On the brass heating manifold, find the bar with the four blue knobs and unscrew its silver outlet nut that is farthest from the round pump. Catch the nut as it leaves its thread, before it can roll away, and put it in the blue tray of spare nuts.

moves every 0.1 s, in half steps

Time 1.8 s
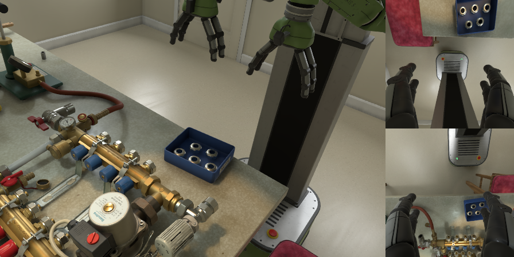C536 R511589466500600500578500438126t518426647i518574647m482574647r482426647e560554518 L562588428500600500422500563126t518574647i518426647m482426647r482574647e631551449

L502500501
R498502496500496504500t500506500i500494500m500494500r500506500
R493506491501492510500t500512500i500489500m500489500r500511500
R489510484501486517500t500511500i500489500m500489500r500511500
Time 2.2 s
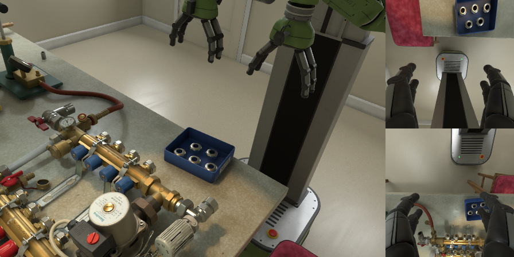C536 R509590465495600501581504441113t518435647i518565647m482565647r482435647e559555518 L562589428500600500422500563126t518574647i518426647m482426647r482574647e632551449

R483514478501482522500t500509499i500490499m500490499r500510499
R479518473501480526500t500506500i500489500m500489500r500511500
R476520470499478530500t500505500i500489500m500489500r500511500
R475522469500476531500t500505500i500488500m500488500r500512500
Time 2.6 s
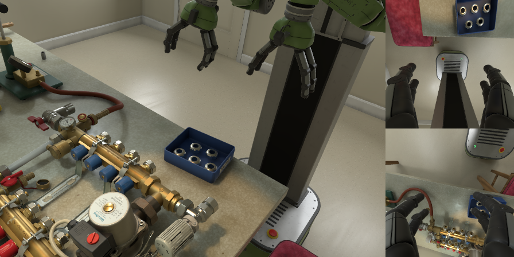C536 R504594459475597499586521454092t518444647i518552647m482552647r482448647e558564518 L562589428500600500422500563126t518574647i518426647m482426647r482574647e632551449

R475524469500474531500t500507500i500489500m500489500r500511500
R475526469500474531500t500508500i500489500m500489500r500511500
R475524469500476531500t500508500i500488500m500488500r500512500
R475526469500476531500t500509500i500488500m500488500r500512500
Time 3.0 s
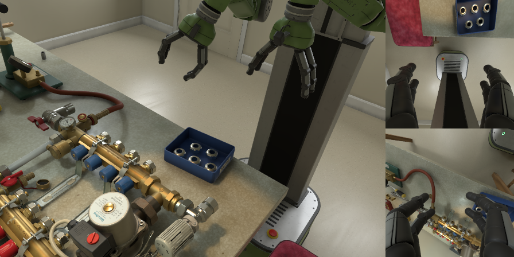C536 R497599452455589494586541471068t518454647i518538647m482538647r482462647e557571519 L562589428500600500422500563126t518574647i518426647m482426647r482574647e632551449

R475528469499476532500t500509500i500488500m500488500r500512500
R473528470499476532500t500509500i500488500m500488500r500512500
R473526470500474531500t500511500i500487500m500487500r500513500
R473528470500474531500t500512500i500494500m500494500r500506500
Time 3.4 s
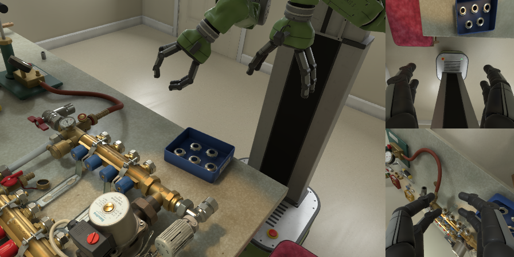C536 R491605444438577485579560487040t518467647i518523647m482523647r482477647e557574523 L562589428500600500422500563126t518574647i518426647m482426647r482574647e632551449

R472530469500474531500t500512500i500494500m500494500r500506500
R472530472500476531500t500512500
R472530472499476532500t500504499i500491498m500491498r500509498
R472528472499474532500t500511496i500481493m500481493r500519493
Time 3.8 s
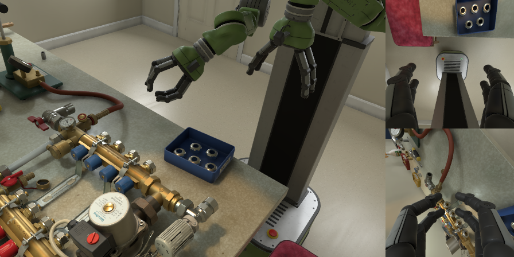C536 R484611437426562473564577500021t518478646i518516646m482516646r482484646e558577526 L562589428500600500422500563126t518574647i518426647m482426647r482574647e632551449

R471528474500474531500t500502499i500498499m500498499r500502499
R473528475500476531500t500501501i500507502m500507502r500493502
R473528475500476531500
R473528475500474531500
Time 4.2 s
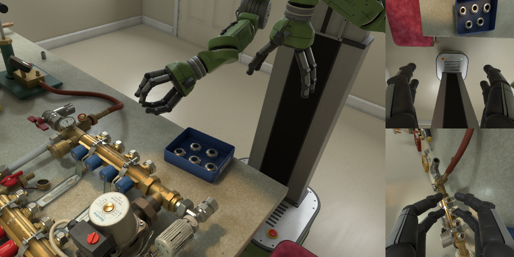C536 R478616430421545459545589511021t518481646i518518646m482518646r482482646e559579526 L562589428500600500422500563126t518574647i518426647m482426647r482574647e632551449

R471526474502474532500
R473526475502476532500
R472524476499476532500
R475522480499478530500
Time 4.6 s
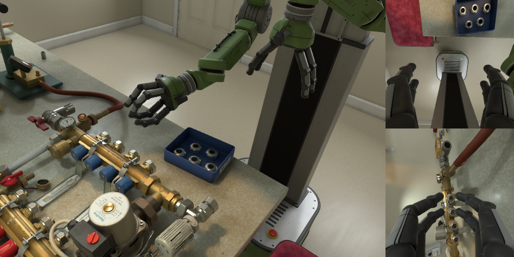C536 R472621424421527445520596517022t518481646i518519646m482519646r482481647e559581523 L562589428500600500422500563126t518574647i518426647m482426647r482574647e632551449

R478520482501480526500
R482516483503482523500
R484514484502484520500
R487510487501486517500
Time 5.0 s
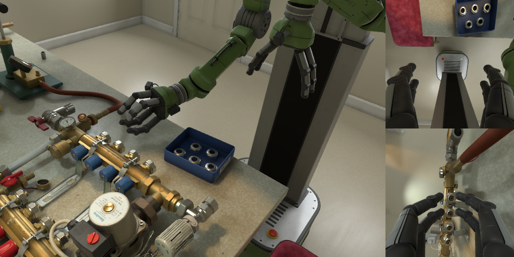C536 R468624420426515435502598521022t518481646i518519647m482519647r482481647e558583518 L562589427500600500422500563126t518574647i518426647m482426647r482574647e632551449

R487508490500486516500
R486508489499486518500
R486508485500484519500
R487508483501482522500
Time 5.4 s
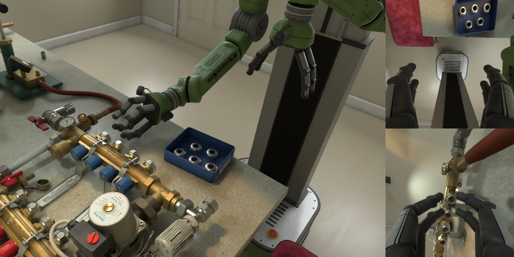C536 R465626417432506427487597520022t518481646i518519647m482519647r482481647e554584512 L562589428500600500422500563126t518574647i518426647m482426647r482574647e632551449

R490506485500484519500
R495506488501488514500
R498502492502492508500
R498500496501494505500 L502498501
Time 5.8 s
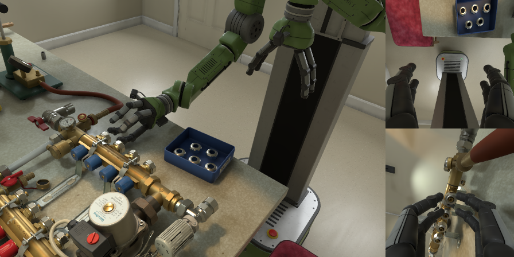C536 R464627414437501422477595520022t518481646i518519647m482519647r482481647e550584508 L562589427500600500422500563126t518574647i518426647m482426647r482574647e632551449

hold
hold
hold
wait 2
R503496502
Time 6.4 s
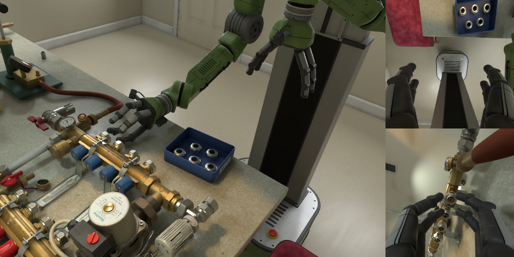C536 R464627414438500422476595519022t518481646i518519647m482519647r482481647e549584507 L562588427500600500422500563126t518574647i518426647m482426647r482574647e631551449

hold
hold
hold
R497500493
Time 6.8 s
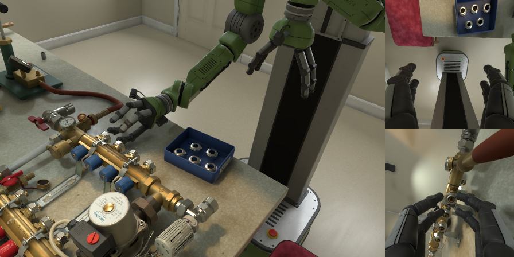C536 R464627414438500422476595520022t518481646i518519647m482519647r482481647e549584508 L562588427500600500422500563126t518574647i518426647m482426647r482574647e631551449

R492502486
R486504480
R486504477
R487502478
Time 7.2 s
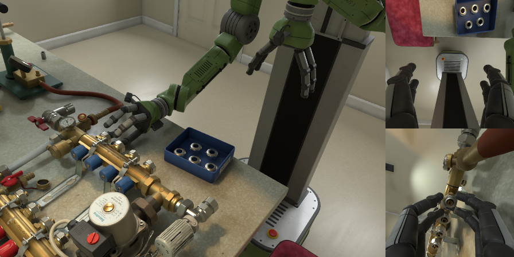C536 R461628410438500422475595519022t518481646i518519647m482519647r482481647e545584503 L562588427500600500422500563126t518574647i518426647m482426647r482574647e631551449

R489500484
R492498490
R494498494
R499500497
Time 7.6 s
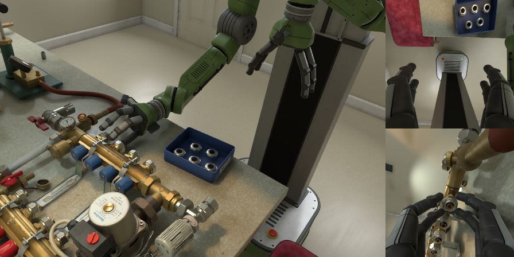C536 R459628407438500422476595519022t518481646i518519647m482519647r482481647e542583501 L562588427500600500422500563126t518574647i518426647m482426647r482574647e631551449

R501498498
R500498500
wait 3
Rt500504500i500495500m500495500r500505500
hold
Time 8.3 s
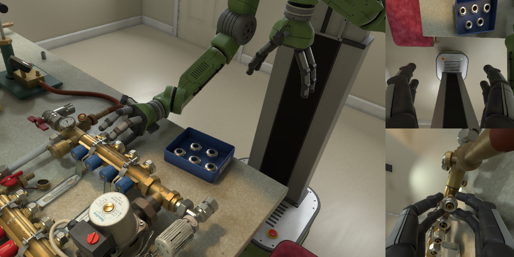C536 R459628407438500422476595519020t518482646i518518647m482518647r482482647e542583500 L562588427500600500422500563126t518574647i518426647m482426647r482574647e631551449

R502498501501498503500t500505500i500495500m500495500r500505500
Rt500504500i500495500m500495500r500505500
R500498500504500505500t500504500i500499500m500495500r500505500
R500498500508500510500t500504500m500499500r500500499
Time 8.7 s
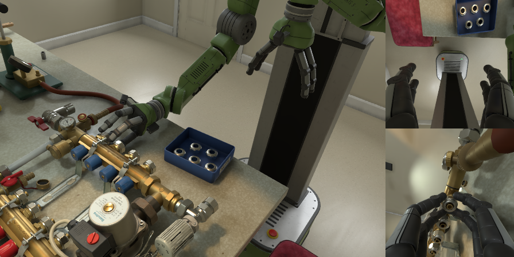C536 R459628407439500421474594521011t518488647i518514647m482513647r482486647e542583500 L562588427500600500422500563126t518574647i518426647m482426647r482574647e631551449

R500498500518500525500t500501499i500495498m500497498r500505498
R502498501531500542500t500505498i500488496m500490496r500511496
R502498501548500561500t500509496i500482493m500484493r500517493
R501498503558500574500t500509496i500483493m500484493r500516493
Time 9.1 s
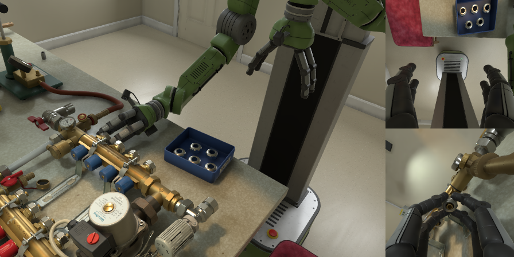C536 R459628407439500421454581536004t519491645i518511646m482509646r482490646e542583500 L562589427500600500422500563126t518574647i518426647m482426647r482574647e631551449

R502496504561500581500t499509496r500515493
R503496502562500583500
R503496502563500582500
R503496502563500582500
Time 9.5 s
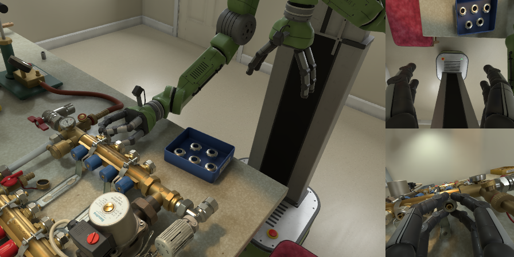C536 R458628407438500421422510561001t520492645i518509646m482508645r482491645e542583500 L562588427500600500422500563126t518574647i518426647m482426647r482574647e632551449

R503496502563500582500
R503498502563500582500
R503498502563500582500
R503498502563500582500
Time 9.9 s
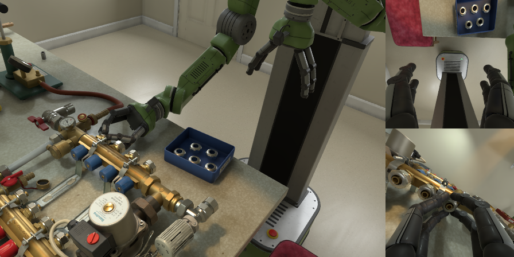C536 R458628407438500421433447552001t520492645i518509646m482508645r482491645e542583500 L562588427500600500422500563126t518574647i518426647m482426647r482574647e632551449

R503498502563500582500
R503498502563500582500
R503498502563500582500
R504498505564500580500
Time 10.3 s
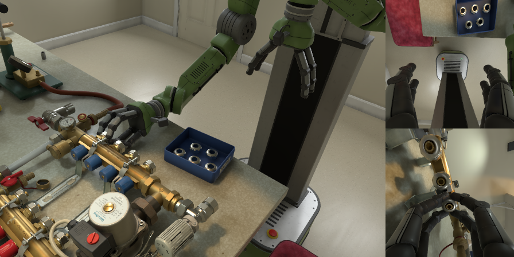C536 R458628407438500421488401509001t520492645i518509646m482508645r482491645e542583500 L562588427500600500422500563126t518574647i518426647m482426647r482574647e632551449

R504498505560500575500
R504500505554500569500
R506500506540500554500
R506500506528500535500
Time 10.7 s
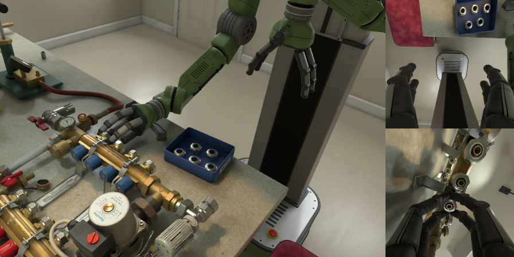C536 R459628407438500421536411472001t520492645i518509646m482507645r482491645e542583500 L562588427500600500422500563126t518574647i518426647m482426647r482574647e632551449

R507500509517500522500
R508500510510500511500
R507500509502500504500
hold
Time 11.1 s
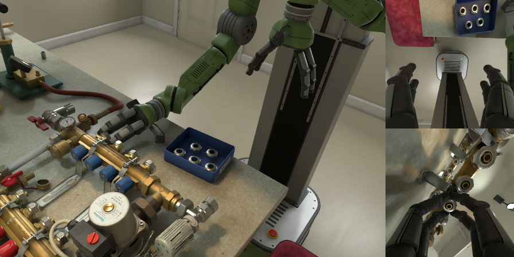C536 R459628407438500421545418464001t520492645i518509646m482507645r482491645e543583501 L562589427500600500422500563126t518574647i518426647m482426647r482574647e632551449

hold
Ri500485493
R505500508499500497500t499504498i500491496m500493497r500509496
Rt499496500i500502499m500503500r500498499
R507500509498500496500t499490501i500509501m500511501r500491501
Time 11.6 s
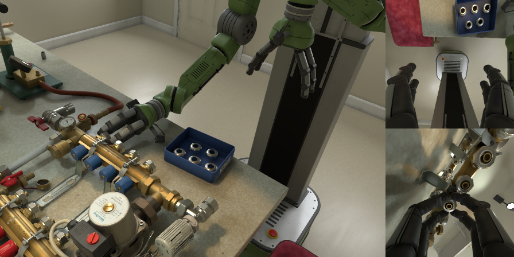C536 R459628407438500421545418465005t520489645i518511646m482509645r482489645e543583501 L562588427500600500422500563126t518574647i518426647m482426647r482574647e632551449

R507500509493500491500t499490501i500510501m500512501r500490501
R507500509489500487500t499491501i500509501m500511501r500491501
R504498505483500481500t499497501i500505500m500506501r500496501
R504498505476500470500i500501500m500501500r500499500
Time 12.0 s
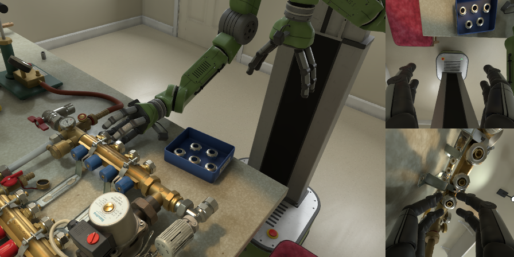C536 R460628409438500421535410473025t518480647i518520647m482521647r482480647e543583502 L562588428500600500422500563126t518574647i518426647m482426647r482574647e631551449

R503498502461500449500t500501500i500499500m500499500r500501500
R502498501444500430500m500498500
R502498501436500420500
R502498501435500417500
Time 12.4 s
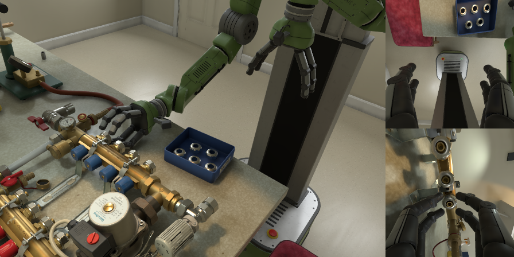C536 R460628409438500421484402513023t518481647i518519647m482519647r482481647e544583502 L562588427500600500422500562126t518574647i518426647m482426647r482574647e631551449

R502498501435500417500
R502498501435500417500
R502498501435500417500
R502500501435500417500
